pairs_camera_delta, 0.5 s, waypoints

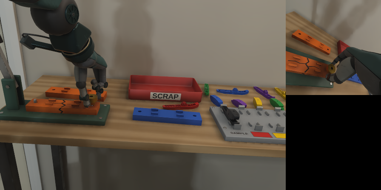R -124 7 582, -5 91 40, 42 -34 84, 19, tips 13 23 124, 15 71 125, 6 43 74. Camera 1080, 5 -91 -40

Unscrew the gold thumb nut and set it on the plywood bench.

position x=+0 y=+0 z=+0 rotation rx=+0.0 ry=-0.1 rz=+0.0 grip=-5 thumb thumb_x=+2 thumb_y=+1 thumb_z=+0 index index_x=+0 index_y=-8 index_z=+0 middle middle_x=+0 middle_y=+1 middle_z=+1
